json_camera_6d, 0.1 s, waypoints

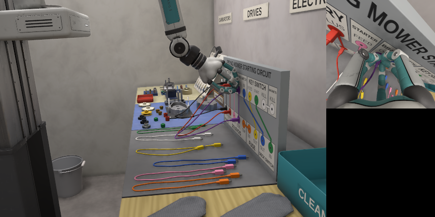R 263 -81 1050, 82 55 16, -17 49 -86, 9, tips 0 -11 142, 11 -4 142, 6 8 141, -6 15 145, -15 -10 144. Base. Camera 416, -6 -97 -25
{"arm": {"position": [0.263, -0.081, 1.050], "rotation": [0.552, -0.675, -0.489, -0.166, 0.486, -0.858], "gripper": 0.009, "thumb": [0.000, -0.011, 0.142], "index": [0.011, -0.004, 0.142], "middle": [0.006, 0.008, 0.141], "ring": [-0.006, 0.015, 0.145], "little": [-0.015, -0.010, 0.144]}, "base": [0.000, 0.000, 0.000]}

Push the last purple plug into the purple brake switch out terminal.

{"arm": {"position": [0.259, -0.084, 1.049], "rotation": [0.551, -0.676, -0.489, -0.166, 0.485, -0.858], "gripper": 0.022, "thumb": [0.000, -0.021, 0.144], "index": [0.022, -0.008, 0.144], "middle": [0.013, 0.017, 0.144], "ring": [-0.012, 0.020, 0.145], "little": [-0.025, -0.010, 0.145]}, "base": [-0.001, 0.000, 0.000]}
